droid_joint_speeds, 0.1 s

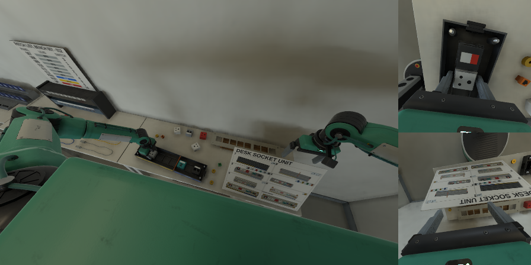R joints 86 70 -100 125 -99 80 -125, 449 -332 343, -1 0 -100, 0 100 0, 110. L joints 59 60 -114 92 66 -42 -51, 434 423 32, -1 -1 -100, 99 -11 0, 58. Torso joints 876. Base. Head 14 55. Camera 125 18 856, 55 14 -82, 24 -97 0

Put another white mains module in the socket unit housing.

[0.00, 0.00, 0.00, 0.01, 0.00, 0.00, 0.00, 0.00, 0.13, 0.15, 0.03, 0.24, -0.01, -0.16, 0.01, 0.47, 0.001, 0.000, 0.000, 0.00, 0.00, 0.00]
